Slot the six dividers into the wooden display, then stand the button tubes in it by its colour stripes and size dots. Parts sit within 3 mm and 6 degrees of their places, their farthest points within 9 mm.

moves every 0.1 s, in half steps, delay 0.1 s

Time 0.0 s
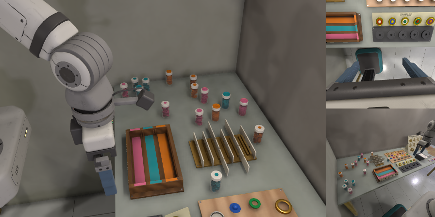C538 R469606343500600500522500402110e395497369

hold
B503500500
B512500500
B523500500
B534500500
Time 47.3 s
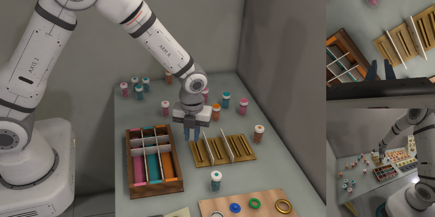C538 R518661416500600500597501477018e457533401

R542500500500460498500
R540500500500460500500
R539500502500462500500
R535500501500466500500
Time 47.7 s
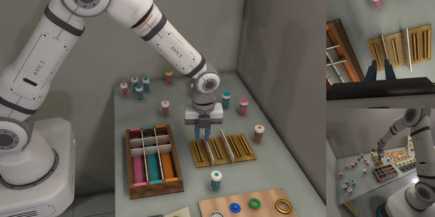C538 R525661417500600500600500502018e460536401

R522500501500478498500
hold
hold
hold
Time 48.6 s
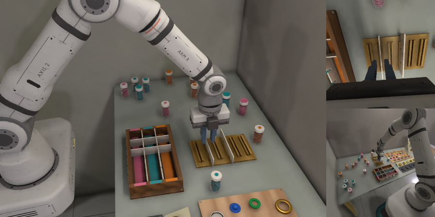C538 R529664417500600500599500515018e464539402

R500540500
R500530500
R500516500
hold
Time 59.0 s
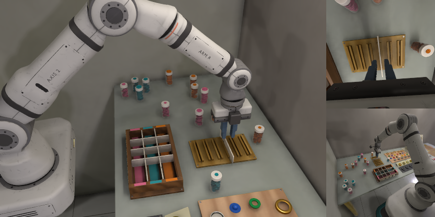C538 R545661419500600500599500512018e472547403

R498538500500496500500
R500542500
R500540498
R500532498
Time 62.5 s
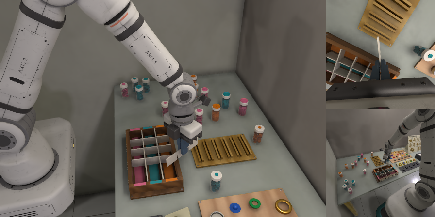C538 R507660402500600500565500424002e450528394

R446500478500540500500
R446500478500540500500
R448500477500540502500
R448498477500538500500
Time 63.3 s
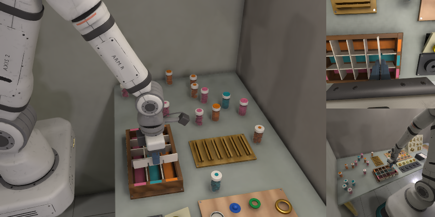C538 R487660393500600500517500401002e439521390

hold
R500500500
hold
R500506500
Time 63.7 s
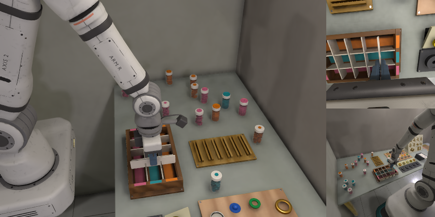C538 R486660393499600500514500401002e438521390

R500514500
R500520502
R500516500
R500512500
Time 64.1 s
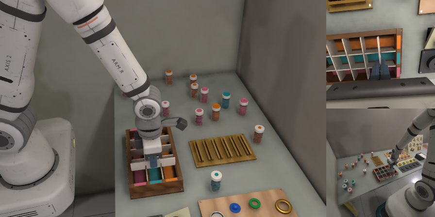C538 R486663393499600500514500401002e441522390

R500510500
R500508500
R500506500
R500502500
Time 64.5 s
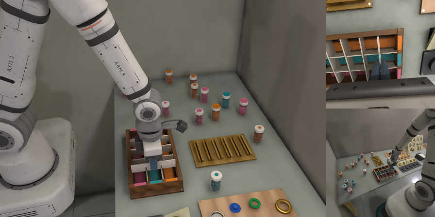C538 R486665393499600500514500401002e443523390

hold
hold
R500508500
R500516500
R500520500
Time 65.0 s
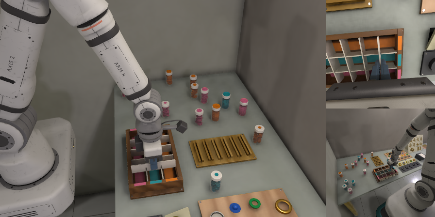C538 R486665393500600500514500401002e443523390

R500518500
R500520500
R500522500
R500522500
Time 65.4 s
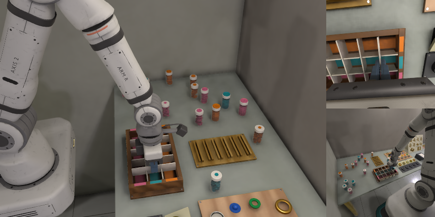C538 R486669393500600500514500401002e448526390

R500518500
R500512500
hold
hold
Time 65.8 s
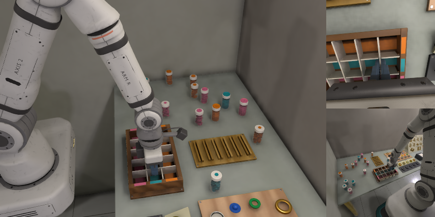C538 R486671393500600500514500401002e449527390

R500500500
hold
hold
hold
R500500500500500500513
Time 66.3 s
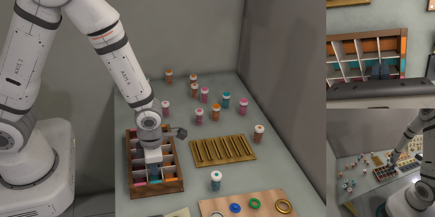C538 R486671393500600500514500401002e449527390

hold
hold
hold
hold
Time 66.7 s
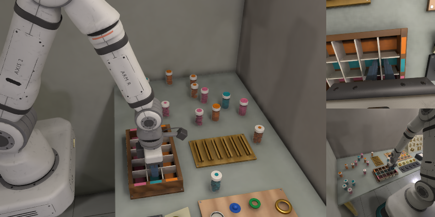C538 R486671393500600500514500401015e449527390

hold
R500494500
R500478500
R506456497
R517430493500498500500
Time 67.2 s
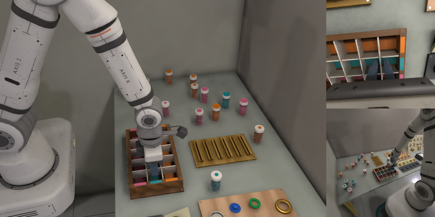C538 R486667393500600500514500401015e445525390

R531422491500490500535
R547436487500476500500
R560460483500466500500
R572484479500462500500
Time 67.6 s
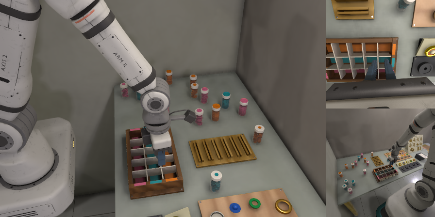C538 R495655390500600500528500404027e439521388

R576496479500462500500
R576500479500460500500
R576500479498460500500
R576500479498462498500
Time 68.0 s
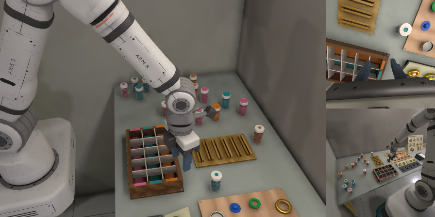C538 R508654387499600501550501414050e446525387

R576500479500462498500
R575498477500462498500
R572498479500464500500
R560500485500468500500
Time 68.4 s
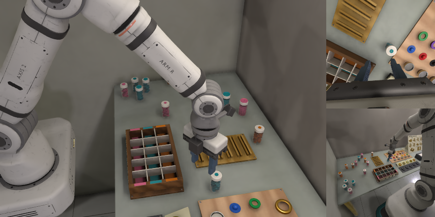C538 R523654383500600500571500430050e455530385

R543500488500476498500
R521500493500488498500
hold
R500500500
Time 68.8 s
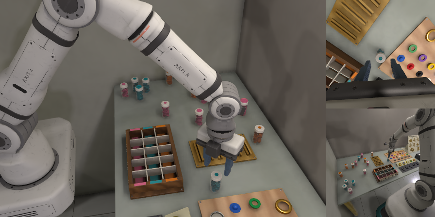C538 R531654381500600500580500440050e460534384

hold
R500500500
R500516500
R500538500
R500552500
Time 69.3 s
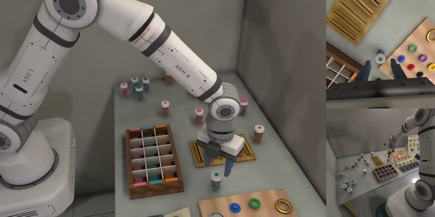C538 R531657381500600500580500440050e462536384

R500554500500500500476
R498540500
R498524500
R500508500
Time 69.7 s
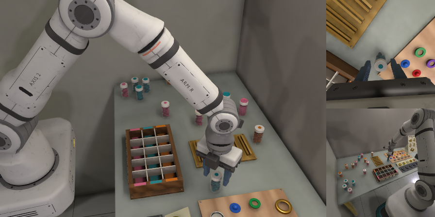C538 R531665381500600500580500440050e466539384

hold
hold
hold
hold
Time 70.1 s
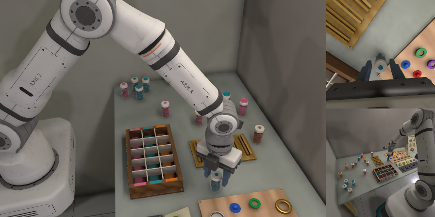C538 R531666381500600500580500440036e466540384

hold
hold
R498478502
R493454507500500500495
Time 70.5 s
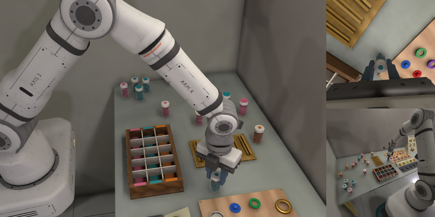C538 R531665381500600500580500440030e466539384

R477428524
R458420543
R439436564
R424462578
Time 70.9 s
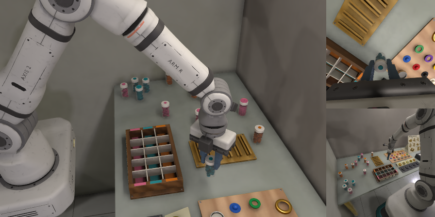C538 R525652386501600500580499440030e457532386

R417486585
R416494587
R416498587
R416500587
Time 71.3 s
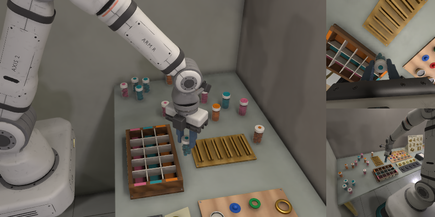C538 R509649403500600499580499440030e445525393

R416502587
R416504587
R418506587
R421510582
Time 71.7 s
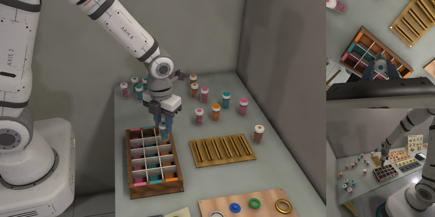C538 R492649420500600499580499440030e435520399

R437516566
R456520547
R479516523
hold
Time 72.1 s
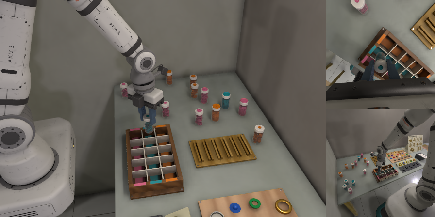C538 R480653432500600499580499440030e430520405

hold
hold
hold
R500522500
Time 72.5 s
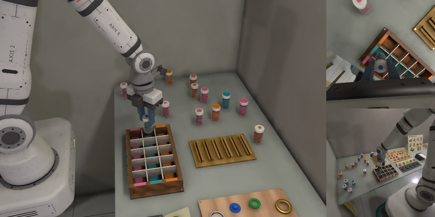C538 R480653433500600500580500440030e431520405

R500544500
R500554500
R500544500
R500528500
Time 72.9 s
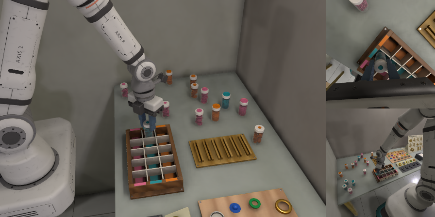C538 R480661433500600500580500440030e436523408

R500516500
hold
R500502500502500500510
R500504500500500500509
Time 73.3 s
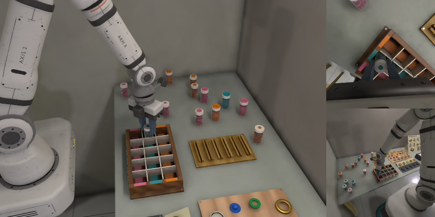C538 R480664432500600500580500440030e439524410

R500504500500500500500
hold
hold
hold
hold
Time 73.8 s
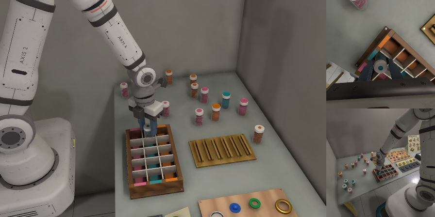C538 R480665432500600500580500440039e440525410

R500482500
R500460502
R506432513
R510420529500500500511
R524434555
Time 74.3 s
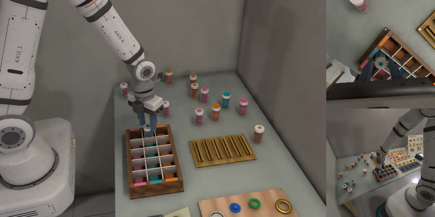C538 R481655434500600500580500440039e432520407

R534462580
R542490595
R543502599
R542510597
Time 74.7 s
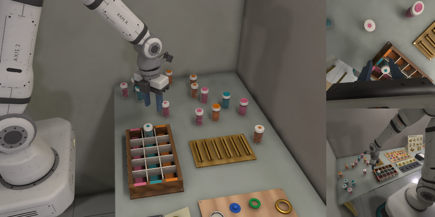C538 R486648448500600500580500440046e433522411

R540518593
R531526570
R518528542
R509518517
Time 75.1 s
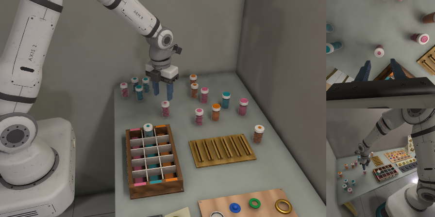C538 R494653466500600499580500440050e442531424

R503508506
hold
hold
hold
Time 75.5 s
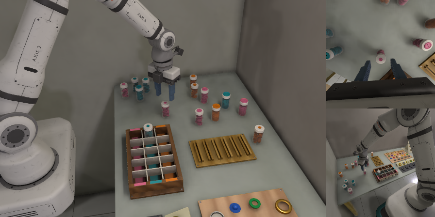C538 R495654468500600500580500440050e443531425

R498520498
R498542498
R498556498
R500552500500500500476
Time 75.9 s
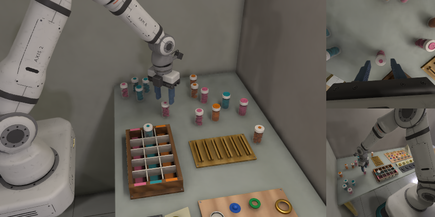C538 R495660467500600500580500440050e444533426

R500536498
R500520500
hold
hold
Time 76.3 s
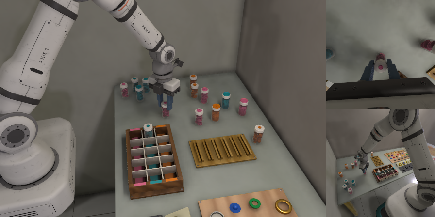C538 R495666467500600500580500440030e448536428

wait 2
R500482498500500500495
R497460496
R492428489
R485408480
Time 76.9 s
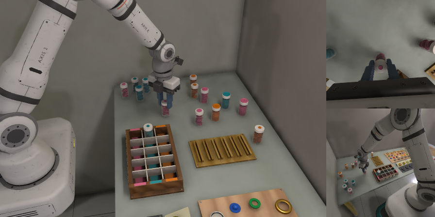C538 R495663467500600500580500440030e446535427

R472404464
R462414449
R452432434
R444448423
